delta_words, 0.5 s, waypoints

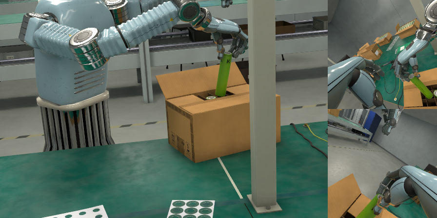R 168 349 1615, -4 98 19, 86 -6 51, 26, tips 17 69 128, 25 111 127, 6 112 127, -11 106 123, -28 109 106. L 128 206 1748, 0 100 0, -79 0 62, 108, tips 16 -23 126, 25 -155 127, 6 -155 127, -11 -156 122, -28 -156 103. Camera 631, -2 30 95, 100 7 0

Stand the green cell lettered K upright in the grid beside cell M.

R right 1 down 7 near 6 tipright 1 close 15t501511498i499492499m500495499r500500500l500500500 L right 0
